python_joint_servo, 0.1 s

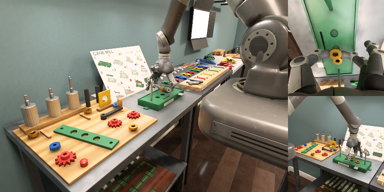R joints 28 40 0 102 -11 45 -35, 543 -262 58, -1 0 -100, 100 -10 -1, 29, tips 0 -29 158, 30 94 176, 0 24 160, -30 94 176. Torso joints 761. Base. Camera 26 496 384, 61 -70 -37, -75 -66 0
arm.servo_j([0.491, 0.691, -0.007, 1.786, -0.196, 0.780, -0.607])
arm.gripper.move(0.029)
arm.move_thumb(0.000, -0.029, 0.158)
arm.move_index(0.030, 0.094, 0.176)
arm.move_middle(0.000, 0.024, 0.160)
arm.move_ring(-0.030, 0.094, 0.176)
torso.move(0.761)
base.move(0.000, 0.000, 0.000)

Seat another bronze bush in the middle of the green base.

arm.servo_j([0.488, 0.702, -0.007, 1.795, -0.187, 0.748, -0.592])
arm.gripper.move(0.014)
arm.move_thumb(0.000, -0.019, 0.154)
arm.move_middle(0.000, 0.008, 0.153)
